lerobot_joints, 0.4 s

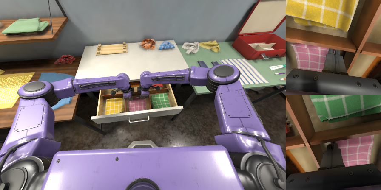R joints 94 18 64 89 -63 -69 -9, 486 -11 23, -1 12 -99, -100 -9 0, 5. L joints 86 34 74 100 -73 -77 3, 477 79 24, 1 -12 -99, 100 10 0, 4. Torso joints 689. Base. Camera 118 -2 649, 53 -2 -85, -3 -100 0
{"right_j1.pos": 93.8, "right_j2.pos": 18.0, "right_j3.pos": 63.9, "right_j4.pos": 89.2, "right_j5.pos": -63.1, "right_j6.pos": -69.3, "right_j7.pos": -8.6, "right_grip.pos": 5, "left_j1.pos": 85.7, "left_j2.pos": 34.2, "left_j3.pos": 73.9, "left_j4.pos": 99.6, "left_j5.pos": -72.6, "left_j6.pos": -77.5, "left_j7.pos": 3.5, "left_grip.pos": 4, "t1.pos": 689.3, "forward.pos": 0.0, "left.pos": 0.0, "turn_left.pos": 0.0}

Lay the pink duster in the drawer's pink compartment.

{"right_j1.pos": 93.7, "right_j2.pos": 17.9, "right_j3.pos": 63.8, "right_j4.pos": 89.0, "right_j5.pos": -63.1, "right_j6.pos": -69.3, "right_j7.pos": -8.7, "right_grip.pos": 13, "left_j1.pos": 85.6, "left_j2.pos": 34.1, "left_j3.pos": 73.9, "left_j4.pos": 99.4, "left_j5.pos": -72.6, "left_j6.pos": -77.4, "left_j7.pos": 3.3, "left_grip.pos": 13, "t1.pos": 689.2, "forward.pos": 0.0, "left.pos": 0.0, "turn_left.pos": 0.0}
